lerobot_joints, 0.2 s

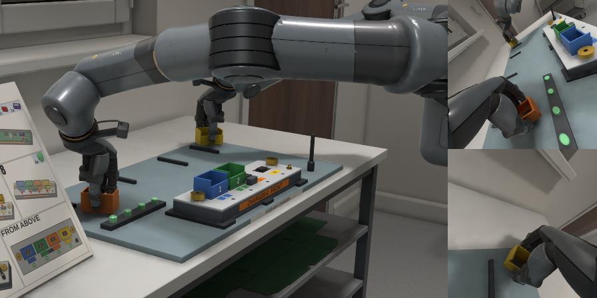R joints 81 51 -98 78 58 -64 100, 731 -261 40, 1 1 -100, 75 -66 0, 37, tips 17 19 124, 26 73 125, 6 72 124, -13 40 67. L joints 79 64 -90 71 137 -54 -66, 650 272 40, 0 -1 -100, -34 94 -1, 35, tips 17 -20 123, 26 -71 125, 6 -71 125, -13 -40 66. Torso joints 521. Base. Camera -139 1297 476, 45 -85 -26, -88 -48 4
{"right_j1.pos": 81.2, "right_j2.pos": 51.4, "right_j3.pos": -97.6, "right_j4.pos": 78.3, "right_j5.pos": 57.6, "right_j6.pos": -64.4, "right_j7.pos": 100.3, "right_grip.pos": 38, "right_thumb_x.pos": 16.7, "right_thumb_y.pos": 19.2, "right_thumb_z.pos": 123.6, "right_index_x.pos": 25.9, "right_index_y.pos": 72.7, "right_index_z.pos": 124.6, "right_middle_x.pos": 5.6, "right_middle_y.pos": 72.3, "right_middle_z.pos": 124.4, "right_ring_x.pos": -13.1, "right_ring_y.pos": 40.0, "right_ring_z.pos": 66.5, "left_j1.pos": 79.1, "left_j2.pos": 64.5, "left_j3.pos": -89.8, "left_j4.pos": 70.9, "left_j5.pos": 137.4, "left_j6.pos": -53.6, "left_j7.pos": -66.3, "left_grip.pos": 36, "left_thumb_x.pos": 16.6, "left_thumb_y.pos": -20.1, "left_thumb_z.pos": 123.5, "left_index_x.pos": 25.7, "left_index_y.pos": -70.9, "left_index_z.pos": 124.9, "left_middle_x.pos": 5.6, "left_middle_y.pos": -71.5, "left_middle_z.pos": 124.6, "left_ring_x.pos": -13.1, "left_ring_y.pos": -40.2, "left_ring_z.pos": 66.0, "t1.pos": 521.2, "forward.pos": 0.0, "left.pos": 0.0, "turn_left.pos": 0.0}

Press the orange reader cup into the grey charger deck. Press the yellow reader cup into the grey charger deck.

{"right_j1.pos": 81.4, "right_j2.pos": 51.6, "right_j3.pos": -97.5, "right_j4.pos": 78.5, "right_j5.pos": 57.7, "right_j6.pos": -64.6, "right_j7.pos": 100.2, "right_grip.pos": 19, "right_thumb_x.pos": 19.7, "right_thumb_y.pos": 49.2, "right_thumb_z.pos": 115.6, "right_index_x.pos": 24.9, "right_index_y.pos": 58.7, "right_index_z.pos": 121.6, "right_middle_x.pos": 5.6, "right_middle_y.pos": 60.4, "right_middle_z.pos": 120.4, "right_ring_x.pos": -13.1, "right_ring_y.pos": 40.0, "right_ring_z.pos": 63.5, "left_j1.pos": 79.4, "left_j2.pos": 64.7, "left_j3.pos": -89.7, "left_j4.pos": 71.1, "left_j5.pos": 137.3, "left_j6.pos": -53.7, "left_j7.pos": -66.1, "left_grip.pos": 19, "left_thumb_x.pos": 19.6, "left_thumb_y.pos": -52.1, "left_thumb_z.pos": 113.5, "left_index_x.pos": 24.7, "left_index_y.pos": -54.9, "left_index_z.pos": 120.9, "left_middle_x.pos": 5.6, "left_middle_y.pos": -57.5, "left_middle_z.pos": 119.6, "left_ring_x.pos": -13.1, "left_ring_y.pos": -40.2, "left_ring_z.pos": 63.4, "t1.pos": 521.3, "forward.pos": 0.0, "left.pos": 0.0, "turn_left.pos": 0.0}
